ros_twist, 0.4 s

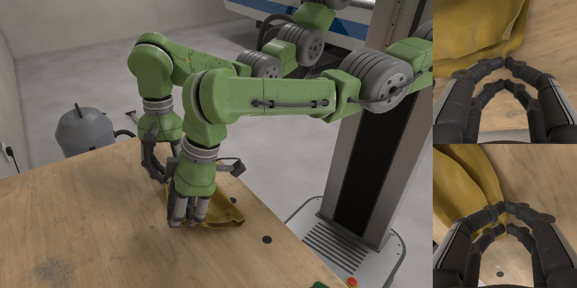R 663 -213 917, 10 10 -99, 67 -74 0, 0, tips 19 -4 147, 18 5 147, -18 9 147, -18 -7 147. L 722 -86 918, 24 -15 -96, 52 85 0, 0, tips 18 6 148, 18 -9 148, -18 -5 148, -18 5 148. Camera 943 247 1364, -56 -59 -58, -71 70 -3

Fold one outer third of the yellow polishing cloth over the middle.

right_twist: {linear: {x: 0.000, y: -0.001, z: 0.002}, angular: {x: 0.00, y: 0.00, z: 0.00}}
right_gripper: {position: 0.000}
right_thumb: {thumb_x: 0.000, thumb_y: 0.018, thumb_z: -0.017}
right_index: {index_x: 0.000, index_y: -0.024, index_z: -0.030}
right_middle: {middle_x: 0.000, middle_y: -0.025, middle_z: -0.027}
right_ring: {ring_x: 0.000, ring_y: 0.025, ring_z: -0.029}
left_twist: {linear: {x: 0.001, y: 0.000, z: 0.002}, angular: {x: 0.00, y: 0.00, z: 0.00}}
left_gripper: {position: 0.000}
left_thumb: {thumb_x: 0.000, thumb_y: 0.000, thumb_z: 0.000}
left_index: {index_x: 0.000, index_y: 0.000, index_z: 0.000}
left_middle: {middle_x: 0.000, middle_y: 0.000, middle_z: 0.000}
left_ring: {ring_x: 0.000, ring_y: 0.000, ring_z: 0.000}
